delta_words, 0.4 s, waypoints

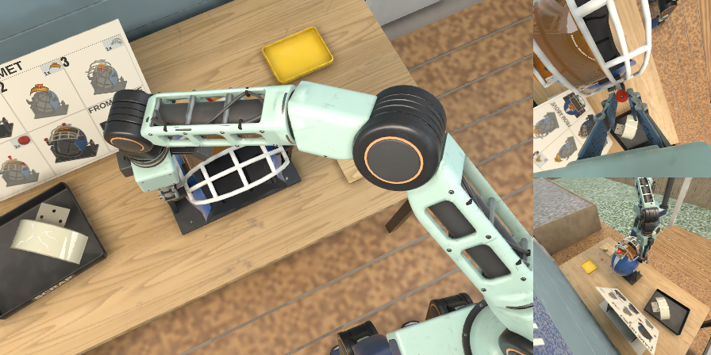R -181 973 305, 0 100 0, 29 0 -96, 25. Base. Camera 1976, 0 95 31, 100 0 0

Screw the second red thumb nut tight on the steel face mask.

R right 0 cw 43 open 15 B500499500
